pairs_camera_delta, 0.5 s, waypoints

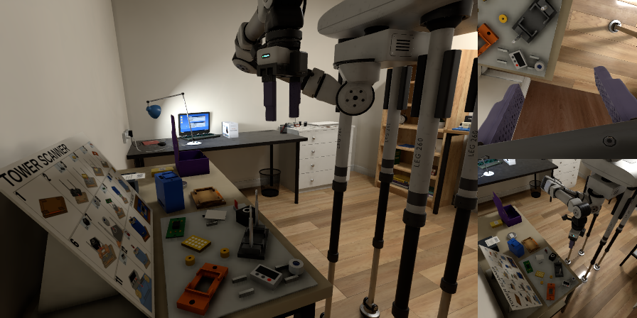R 92 -95 505, 4 97 25, 69 -21 69, 74. Base. Camera 1160, -3 -97 -24

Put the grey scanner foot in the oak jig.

position x=-45 y=+65 z=-11 rotation rx=+1.2 ry=+36.7 rz=+9.7 | base forward=+0 left=+0 turn_left=+0.0
